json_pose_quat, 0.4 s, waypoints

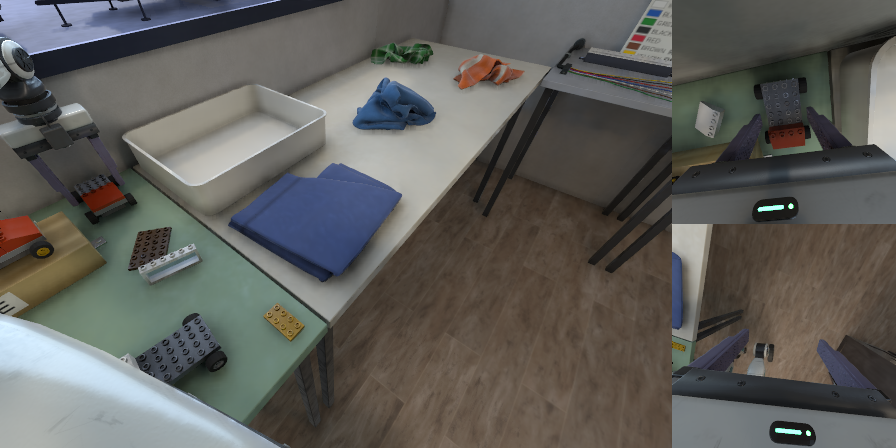R 510 -290 308, 0 0 -100, -4 -100 0, 128. L 394 720 42, 0 0 -100, 95 -32 0, 84. Base. Head 24 47. Camera 143 32 463, 63 28 -73, 40 -92 0
{"right": {"position": [0.510, -0.290, 0.308], "rotation": [0.001, -1.000, 0.020, 0.000], "gripper": 0.128}, "left": {"position": [0.394, 0.720, 0.042], "rotation": [0.000, 0.813, 0.582, -0.002], "gripper": 0.084}, "base": [0.000, 0.000, 0.000], "head": [0.414, 0.812]}

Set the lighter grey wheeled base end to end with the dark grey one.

{"right": {"position": [0.510, -0.291, 0.308]}, "left": {"position": [0.394, 0.720, 0.028], "rotation": [0.000, 0.813, 0.582, -0.009]}}
